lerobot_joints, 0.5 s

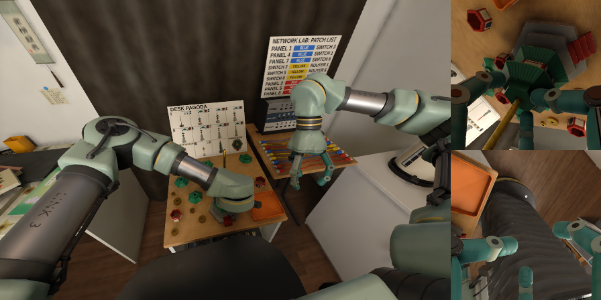R joints 110 62 -100 117 -106 132 12, 320 -313 260, -41 3 -91, -91 4 41, 54, tips 0 -19 133, 37 22 147, -37 21 147. L joints 96 -7 -110 115 -152 103 -86, 410 -98 111, 50 -1 -87, -87 1 -50, 41, tips 0 14 133, 33 -16 149, -31 -17 149. Torso joints 332. Base. Camera 107 -23 615, 73 -18 -66, -24 -97 0
{"right_j1.pos": 110.3, "right_j2.pos": 62.0, "right_j3.pos": -100.3, "right_j4.pos": 117.1, "right_j5.pos": -105.9, "right_j6.pos": 132.5, "right_j7.pos": 11.5, "right_grip.pos": 38, "right_thumb_x.pos": 0.0, "right_thumb_y.pos": -18.6, "right_thumb_z.pos": 133.3, "right_index_x.pos": 37.0, "right_index_y.pos": 21.6, "right_index_z.pos": 146.6, "right_middle_x.pos": -37.4, "right_middle_y.pos": 21.3, "right_middle_z.pos": 146.6, "left_j1.pos": 95.5, "left_j2.pos": -7.3, "left_j3.pos": -110.2, "left_j4.pos": 114.6, "left_j5.pos": -151.7, "left_j6.pos": 103.0, "left_j7.pos": -85.6, "left_grip.pos": 29, "left_thumb_x.pos": 0.0, "left_thumb_y.pos": 14.2, "left_thumb_z.pos": 132.8, "left_index_x.pos": 32.6, "left_index_y.pos": -16.2, "left_index_z.pos": 148.7, "left_middle_x.pos": -31.1, "left_middle_y.pos": -16.7, "left_middle_z.pos": 149.5, "t1.pos": 332.3, "forward.pos": 0.0, "left.pos": 0.0, "turn_left.pos": 0.0}

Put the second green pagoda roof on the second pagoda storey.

{"right_j1.pos": 110.1, "right_j2.pos": 58.4, "right_j3.pos": -102.2, "right_j4.pos": 114.0, "right_j5.pos": -107.5, "right_j6.pos": 132.4, "right_j7.pos": 5.4, "right_grip.pos": 38, "right_thumb_x.pos": 0.0, "right_thumb_y.pos": -18.8, "right_thumb_z.pos": 133.3, "right_index_x.pos": 36.5, "right_index_y.pos": 21.4, "right_index_z.pos": 146.3, "right_middle_x.pos": -37.5, "right_middle_y.pos": 21.4, "right_middle_z.pos": 146.5, "left_j1.pos": 98.0, "left_j2.pos": -7.3, "left_j3.pos": -108.1, "left_j4.pos": 116.8, "left_j5.pos": -149.7, "left_j6.pos": 104.7, "left_j7.pos": -85.3, "left_grip.pos": 27, "left_thumb_x.pos": 0.0, "left_thumb_y.pos": 13.5, "left_thumb_z.pos": 132.5, "left_index_x.pos": 30.6, "left_index_y.pos": -15.2, "left_index_z.pos": 148.7, "left_middle_x.pos": -29.1, "left_middle_y.pos": -16.0, "left_middle_z.pos": 149.5, "t1.pos": 332.3, "forward.pos": 0.1, "left.pos": 0.0, "turn_left.pos": 0.0}
